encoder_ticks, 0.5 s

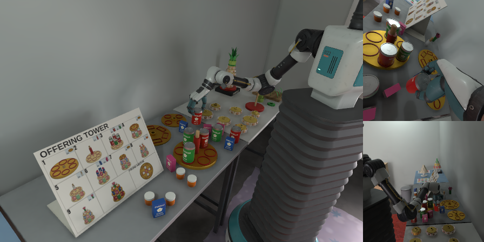R joints 3 33 108 36 -71 -3, 461 -357 132, -1 0 -100, 98 22 -1, 46, tips 15 16 124, 24 77 125, 6 77 125, -9 40 59, -21 39 54. Torso joints 445. Base. Camera 916 675 721, -29 -81 -50, -95 30 6
2082,2419,3273,2457,1240,2015,46,15,16,124,24,77,125,6,77,125,-9,40,59,-21,39,54,445,0,0,2048

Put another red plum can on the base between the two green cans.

2298,2169,3233,2229,1033,1990,31,16,37,120,23,66,123,6,66,122,-10,42,57,-21,40,52,445,0,0,2048
